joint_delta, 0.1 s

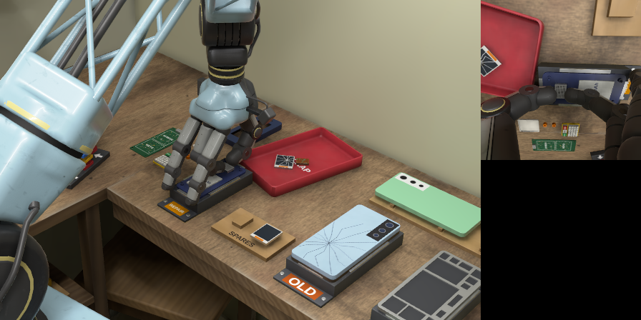R joints 11 46 32 104 -35 41 -130, 706 146 37, 0 0 -100, -99 17 0, 10, tips 0 -18 158, 30 107 170, 0 15 160, -30 107 170. Torso joints 475. Camera -268 -545 806, 70 47 -53, 57 -82 2

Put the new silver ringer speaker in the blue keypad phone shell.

R498500497503496494504490t500502499i500499501m500497499r500498501
